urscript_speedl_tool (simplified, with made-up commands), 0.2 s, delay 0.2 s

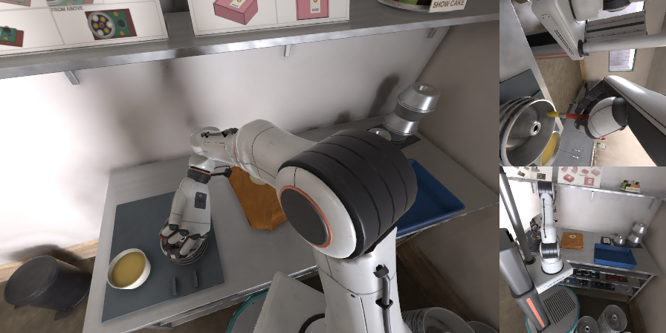R -212 573 202, -65 69 -32, 40 -5 -92, 7, tips 20 53 176, 34 81 178, 9 81 179, -14 62 79, -31 60 72. Base. Head 26 50. Camera 1645, 0 77 64, 100 0 0

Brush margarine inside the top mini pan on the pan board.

speedl(in_tool([-0.053, -0.172, 0.042, 0.00, 0.00, 0.00]), a=5)
rq_move(255)
set_thumb([0.004, -0.004, 0.000])
set_index([0.004, -0.001, 0.003])
set_middle([0.000, 0.000, 0.004])
set_ring([0.000, 0.000, 0.000])
set_little([0.000, 0.000, 0.000])
set_base([0.000, 0.000, 0.00])
set_head([0.00, 0.00])
